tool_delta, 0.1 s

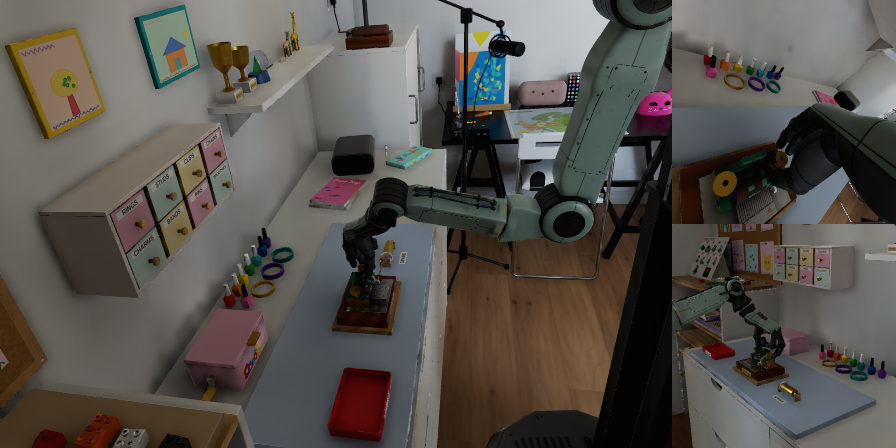R -15 693 1002, 0 100 0, -45 0 89, 34, tips 20 30 149, 31 83 150, 8 83 150, -13 48 80. Camera 1658, -6 49 87, 99 12 0

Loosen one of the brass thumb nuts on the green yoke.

R500500500500500500497t500503500i500499500m500500500r500500500
